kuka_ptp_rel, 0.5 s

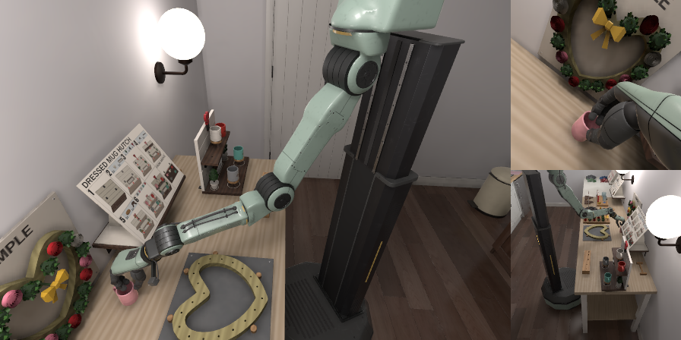R joints -4 26 61 -28 -48 40, 786 -12 85, 15 -7 -99, 90 -41 17, 17, tips 19 38 149, 30 74 150, 8 74 150, -13 49 80. Torso joints 758. Base. Camera 586 603 896, -29 -76 -58, -93 36 -1

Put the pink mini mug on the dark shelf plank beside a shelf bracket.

PTP_REL {A1 -0.04, A2 0.22, A3 -2.03, A4 -1.07, A5 1.98, A6 1.56}
GRIP(16.9)
